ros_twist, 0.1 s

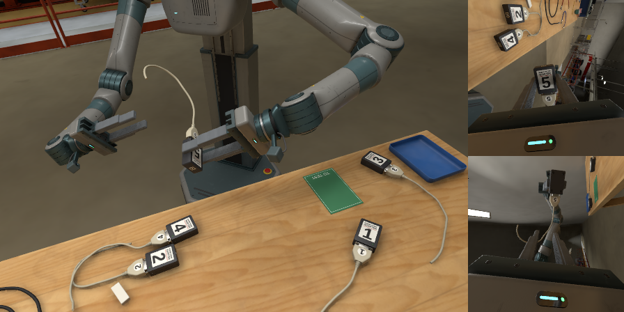R 584 82 209, -42 85 33, -45 13 -89, 36. L 633 293 197, 34 -85 -40, 42 -25 87, 49. Camera 1059 636 645, -66 -37 -65, -43 90 -7

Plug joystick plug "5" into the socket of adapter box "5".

right_twist: {linear: {x: -0.001, y: -0.041, z: -0.003}, angular: {x: 0.00, y: 0.00, z: 0.00}}
right_gripper: {position: 0.036}
left_twist: {linear: {x: 0.005, y: 0.137, z: -0.034}, angular: {x: 0.62, y: -0.11, z: -0.22}}
left_gripper: {position: 0.039}
